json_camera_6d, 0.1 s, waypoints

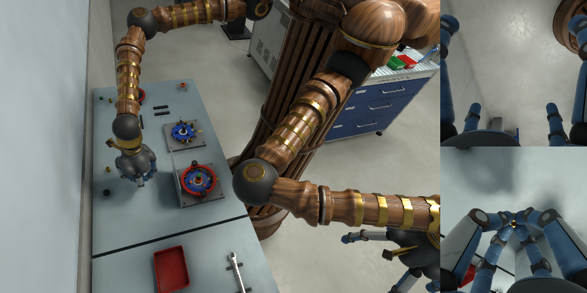R -306 124 939, -10 64 76, 95 -17 27, 9, tips 0 -13 179, 14 1 178, -1 15 179, -15 0 178. L 448 310 650, -9 64 77, -85 -45 28, 195, tips 0 110 179, 110 0 179, 0 -110 179, -110 0 179. Base. Camera 1763, 9 -64 -77
{"right": {"position": [-0.306, 0.124, 0.939], "rotation": [-0.306, -0.749, 0.588, 0.947, -0.175, 0.271], "gripper": 0.009, "thumb": [0.000, -0.013, 0.179], "index": [0.014, 0.001, 0.178], "middle": [-0.001, 0.015, 0.179], "ring": [-0.015, 0.000, 0.178]}, "left": {"position": [0.448, 0.310, 0.650], "rotation": [-0.523, 0.623, -0.582, -0.848, -0.454, 0.275], "gripper": 0.195, "thumb": [0.000, 0.110, 0.179], "index": [0.110, 0.000, 0.179], "middle": [0.000, -0.110, 0.179], "ring": [-0.110, 0.000, 0.179]}, "base": [0.000, 0.000, 0.000]}

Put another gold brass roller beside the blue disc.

{"right": {"position": [-0.269, 0.029, 0.969], "rotation": [-0.313, -0.747, 0.586, 0.945, -0.183, 0.271], "gripper": 0.000, "thumb": [0.000, -0.001, 0.172], "index": [-0.004, 0.000, 0.167], "middle": [0.000, -0.003, 0.168], "ring": [0.002, 0.000, 0.168]}, "left": {"position": [0.447, 0.309, 0.650], "rotation": [-0.522, 0.622, -0.583, -0.848, -0.453, 0.276], "gripper": 0.195, "thumb": [0.000, 0.110, 0.179], "index": [0.110, 0.000, 0.179], "middle": [0.000, -0.110, 0.179], "ring": [-0.110, 0.000, 0.179]}, "base": [0.000, 0.000, 0.000]}
